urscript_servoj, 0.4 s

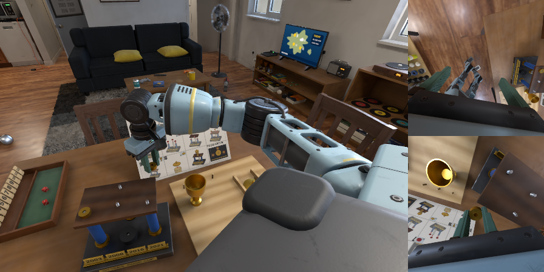R joints 92 40 -75 84 78 -95 -149, 549 -267 969, 0 0 -100, -18 98 0, 26. L joints 140 62 -87 130 -57 104 -67, 297 261 1200, 0 1 -100, 64 -77 -1, 110. Torso joints 479. Base. Head -46 37. Camera 123 -63 1415, 56 -57 -60, -72 -70 0
servoj([1.6048, 0.7060, -1.3005, 1.4576, 1.3691, -1.6559, -2.6001]) # right
rq_move(194) # right
servoj([2.4363, 1.0863, -1.5210, 2.2771, -0.9929, 1.8176, -1.1776]) # left
rq_move(0) # left
set_torso([0.479])
set_base([0.000, 0.000, 0.0000])
set_head([-0.8001, 0.6413])

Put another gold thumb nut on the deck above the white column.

servoj([1.6466, 0.4660, -1.3499, 1.2979, 1.3569, -1.6389, -2.7837]) # right
rq_move(255) # right
servoj([2.4356, 1.0852, -1.5213, 2.2781, -0.9927, 1.8160, -1.1760]) # left
set_base([0.000, 0.000, 0.0001])
